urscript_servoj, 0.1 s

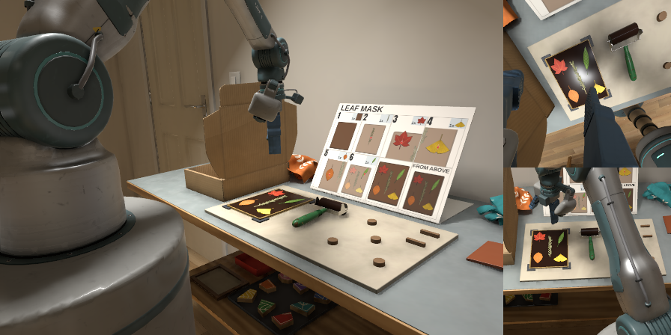R joints -4 43 87 0 50 -118, 652 40 976, 0 0 -100, -85 -53 0, 90. Torso joints 243. Base. Camera -199 -444 1176, 81 54 -25, 54 -84 -6
servoj([-0.0650, 0.7565, 1.5142, -0.0004, 0.8664, -2.0605])
rq_move(0)
set_torso([0.243])
set_base([0.000, 0.000, 0.0000])

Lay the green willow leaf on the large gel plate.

halt
